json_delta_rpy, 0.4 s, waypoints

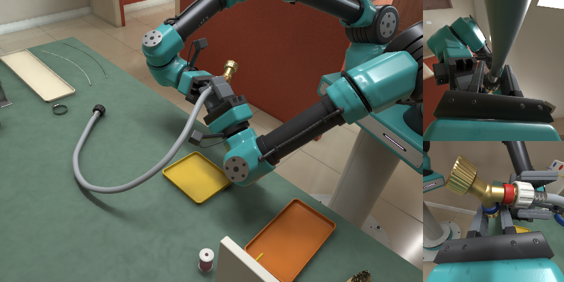R 685 -27 171, -45 89 -7, 83 44 33, 25. L 725 -7 220, 16 -80 58, -35 51 79, 33. Camera 1038 581 617, -37 -67 -64, -90 43 6

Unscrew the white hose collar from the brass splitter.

{"right": {"position": {"x": 0.0, "y": -0.1, "z": 0.3}, "rotation": {"roll": 0.1, "pitch": -0.1, "yaw": 0.0}, "grip": 0.00}, "left": {"position": {"x": 0.4, "y": -0.8, "z": -0.1}, "rotation": {"roll": 6.5, "pitch": 4.7, "yaw": 0.3}, "grip": 0.00}}
